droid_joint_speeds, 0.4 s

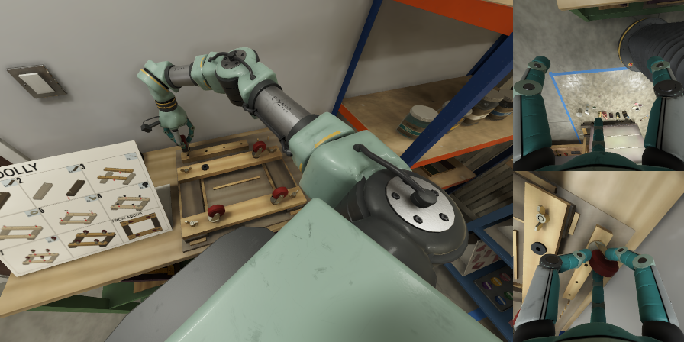R joints 93 18 -112 49 -100 90 -151, 654 -198 110, 0 0 -100, 88 -47 0, 25, tips 0 -20 145, 18 10 146, -18 10 146. L joints -10 121 11 123 -90 88 -81, 347 397 281, 0 0 -100, 0 -100 0, 142, tips 0 82 147, 71 -41 147, -71 -41 147. Torso joints 436. Base. Head -42 52. Camera 82 -49 604, 45 -42 -79, -68 -74 0

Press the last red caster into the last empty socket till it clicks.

[0.15, 0.37, 0.06, 0.90, -0.19, -0.03, 2.03, 0.93, 0.000, 0.000, 0.000, 0.000, 0.000, 0.000, 0.000, 0.000, 0.000, 0.00, 0.00, 0.00, 0.00, 0.00, 0.00, 0.00, 0.00, 0.000, 0.000, 0.000, 0.000, 0.000, 0.000, 0.000, 0.000, 0.000, 0.000, 0.000, 0.000, 0.000, 0.00, 0.00]
